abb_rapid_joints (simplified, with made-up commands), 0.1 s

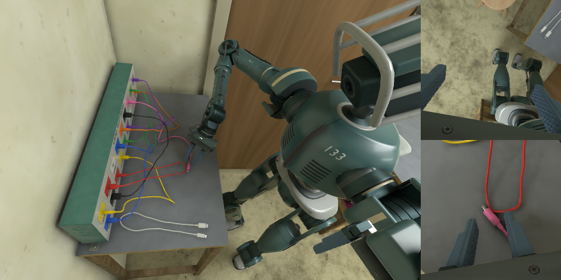R joints 80 79 -111 137 39 -41 45, 369 -216 42, 48 33 -81, 56 -83 0, 34. L joints 158 52 -118 98 -47 112 -135, 340 280 445, 0 0 -100, 0 -100 0, 110. Torso joints 413. Base. Camera 560 211 740, -33 -55 -76, -93 34 15
T_ROB_R: MoveAbsJ [79.7,78.6,-111.4,137.5,38.6,-41.5,44.7], v10, fine, tool0;
T_ROB_R: g_MoveTo 34.2;
T_ROB_L: MoveAbsJ [157.9,51.6,-118.0,98.0,-46.7,112.3,-135.1], v10, fine, tool0;
T_ROB_L: g_MoveTo 110.0;
Set_torso [413.0];
Set_base [0.0,0.0,0.0];

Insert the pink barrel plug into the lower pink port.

T_ROB_R: MoveAbsJ [77.3,77.5,-111.2,136.1,33.4,-40.7,48.9], v100, fine, tool0;
Set_base [-0.1,-0.1,0.0];
